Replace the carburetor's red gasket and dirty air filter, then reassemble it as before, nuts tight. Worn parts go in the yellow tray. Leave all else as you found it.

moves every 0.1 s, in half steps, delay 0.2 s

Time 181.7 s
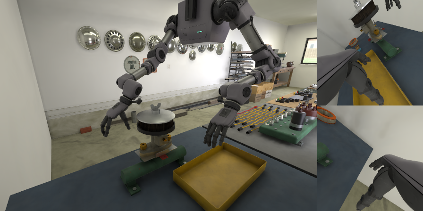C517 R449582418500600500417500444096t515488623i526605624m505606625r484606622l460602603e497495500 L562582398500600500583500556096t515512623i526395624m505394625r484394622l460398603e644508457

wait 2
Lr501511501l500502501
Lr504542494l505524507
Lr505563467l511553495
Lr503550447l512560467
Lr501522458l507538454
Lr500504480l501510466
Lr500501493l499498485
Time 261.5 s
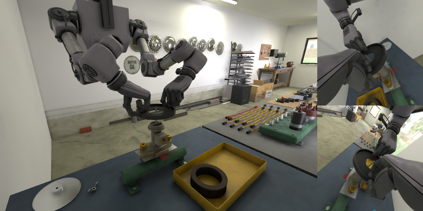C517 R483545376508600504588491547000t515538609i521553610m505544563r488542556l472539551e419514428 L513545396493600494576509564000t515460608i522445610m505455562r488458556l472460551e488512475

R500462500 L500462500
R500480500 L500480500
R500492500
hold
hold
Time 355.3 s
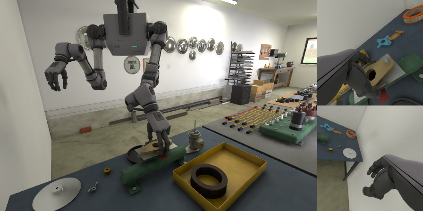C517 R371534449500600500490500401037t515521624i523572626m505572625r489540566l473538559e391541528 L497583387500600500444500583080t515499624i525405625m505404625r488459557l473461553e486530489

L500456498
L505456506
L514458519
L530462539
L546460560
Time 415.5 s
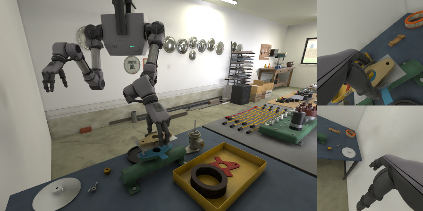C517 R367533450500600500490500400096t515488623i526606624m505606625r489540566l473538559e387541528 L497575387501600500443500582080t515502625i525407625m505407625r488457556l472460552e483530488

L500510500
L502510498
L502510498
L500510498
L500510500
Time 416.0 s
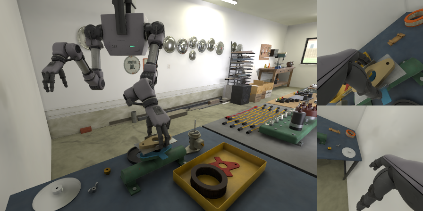C517 R367533450500600500490500400096t515488623i526606624m505606625r489540566l473538559e387541528 L497578387501600500443500582080t516502625i525407625m505407625r488457556l472459551e484530489

L500510500
L502510500t501467500
L502510498
L500510498
L500510498
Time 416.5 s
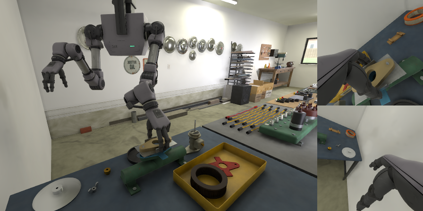C517 R367533450500600500490500400096t515488623i526606624m505606625r489540566l473538559e387541528 L497581387501600500443500582080t516502625i525407625m505407625r488457556l472459551e484530489

L500510500
L500510500
L500510500
L500508500
L500508500
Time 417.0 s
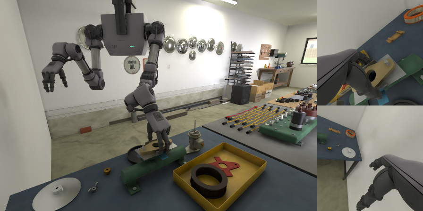C517 R367533450500600500490500400096t515488623i526606624m505606625r489540566l473538559e387541528 L497584387501600500443500582080t514502625i525407625m505407625r488457556l472459551e484530488

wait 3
L500502500t502477501i499511500m500512499
Lt501493501i500503500m500503500
Lt500501500i500499500m500499500
hold
Li500499500m500499500
Lt500500501
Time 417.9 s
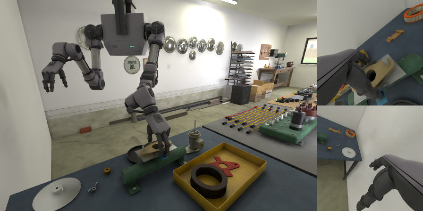C517 R367533450500600500490500400096t515488623i526606624m505606625r489540566l473538559e387541528 L497585387501600500443500582084t514505624i525406625m505406625r488457556l472459551e484530488

Lt500502500i500497500m500497500
Lt500504499i501493500m500493500r500501503l500501503
Lt501504499r500502506l500501504
Li500497500m500495500r500502507l500501504
Lt501500500m500499500r500501505l500501504
Lr500500504l500501504
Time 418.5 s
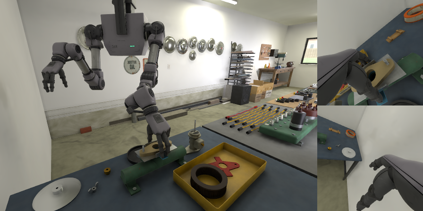C517 R367533450500600500490500400096t515488623i526606624m505606625r489540566l473538559e387541528 L497586387501600500443500582095t514509624i526398625m505399625r488459559l472460553e484530488

Lt500498500l500501504
Lt500499500r500500502l500501502
L500496500l500501501
L500484500
L500472500
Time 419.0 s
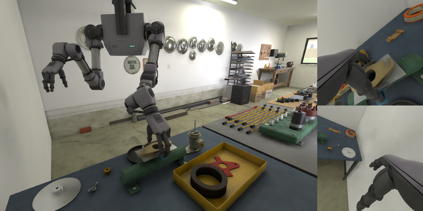C517 R367533450500600500490500400096t515488623i526606624m505606625r489540566l473538559e387541528 L497586387501600500443500582095t515508624i526398625m505398625r489460566l473462559e484530488

L500466500
L500468500
L500482500
hold
hold
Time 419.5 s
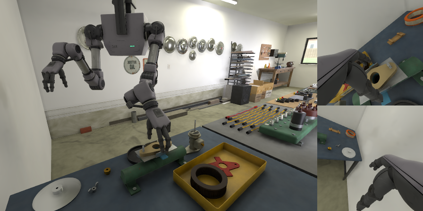C517 R367533450500600500490500400096t515488623i526606624m505606625r489540566l473538559e387541528 L497579387501600500443501582095t515508624i526398625m505398625r489460566l473463559e484530489

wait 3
L511496511500502502500t500498501i500502500m500501500
L524492522500506502500t500494500i500505500m500504500
L538490534499514506500t500494500i499506500m500505500
L544488540499524510500i499505500m500505500
L549488545499530512500t500497500i500503500m500505500
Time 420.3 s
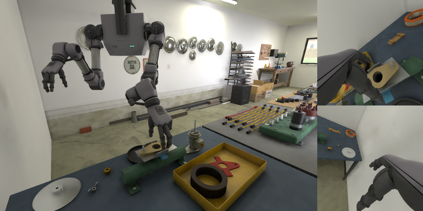C517 R367533450500600500490500400096t515488623i526606624m505606625r489540566l473538559e387541528 L500577389500600500445500583091t515506625i525401625m505399625r489460566l473463559e485531491

L553488545499532512500t500491501i500504500m500505500r500500499
L551490545499530512500t500498500i500501500m500501500r500501500
L550490543499530514500m500501500
L548492541499528514500
L548494541499528512500
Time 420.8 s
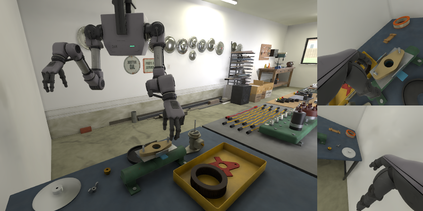C517 R367533450500600500490500400096t515488623i526606624m505606625r489540566l473538559e387541528 L513574402489599500471497596076t515498625i525407625m505406625r489460566l473463559e509538506

L546496542499528512500r500499500
L546498540499528512500
L546500536501528512500
L544502534501526512500
L541502532499526512500
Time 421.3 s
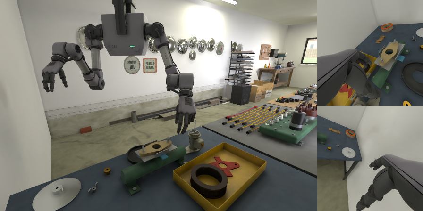C517 R367533450500600500490500400096t515488623i526606624m505606625r489540566l473538559e386541528 L524573411480598503495496600078t515500624i525407625m505407625r489460566l473463559e531534515

L539504530499526512500
L537506529499526512500
L535508527499526514500
L535510525499526514500
L532512521499528512500
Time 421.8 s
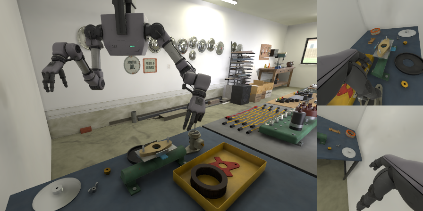C517 R367533450500600500490500400096t515488623i526606624m505606625r489540566l473538559e387541528 L534573420471595509520497598078t515500624i525407625m505407625r489460566l473463559e553522521

L528512519499530512500
L524514516499530514500
L521516512499530514500
L517518510499530512500
L511526507499522508500
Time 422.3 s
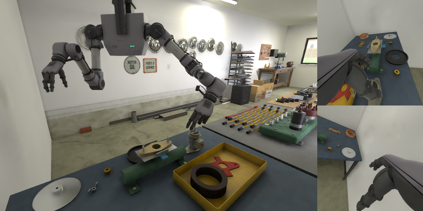C517 R367533450500600500490500400096t515488623i526606624m505606625r489540566l473538559e387541528 L542577426464592517545501589078t515500624i525407625m505407625r489460566l473463559e560515517

L506532503500512504500
L502532502
L500522500
L498512500
hold
